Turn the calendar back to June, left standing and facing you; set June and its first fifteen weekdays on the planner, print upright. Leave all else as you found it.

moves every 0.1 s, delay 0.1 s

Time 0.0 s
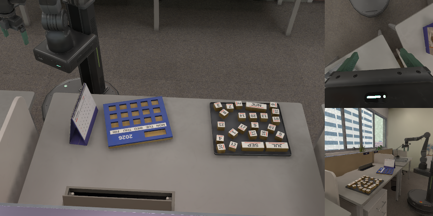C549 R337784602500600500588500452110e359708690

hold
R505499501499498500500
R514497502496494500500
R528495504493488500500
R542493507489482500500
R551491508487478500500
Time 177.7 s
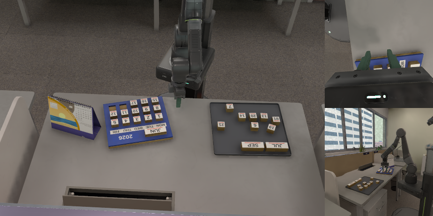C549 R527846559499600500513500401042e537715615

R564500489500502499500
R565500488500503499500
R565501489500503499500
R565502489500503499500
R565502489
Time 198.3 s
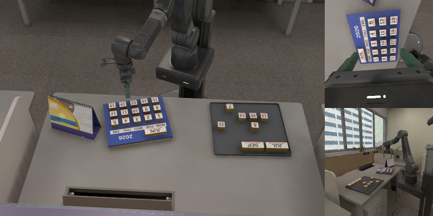C549 R464807546500600500481500598110e517716615

done
